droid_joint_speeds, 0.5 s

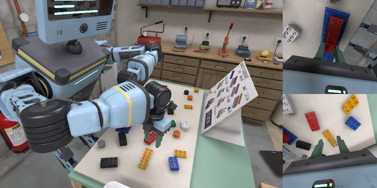R joints 133 27 -101 88 -77 87 -10, 548 -129 92, 0 -1 -100, 94 -35 0, 44. L joints 127 19 -97 120 -84 82 16, 367 27 41, 0 0 -100, -99 -12 0, 30. Torso joints 389. Base. Camera 661 -563 571, -30 80 -52, 93 37 3

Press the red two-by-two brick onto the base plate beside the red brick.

[0.00, 0.00, 0.00, -0.01, 0.00, 0.00, -0.01, 0.60, -0.05, 0.00, -0.05, 0.01, -0.07, -0.03, 0.01, 1.00, 0.000, 0.000, 0.000, 0.000]
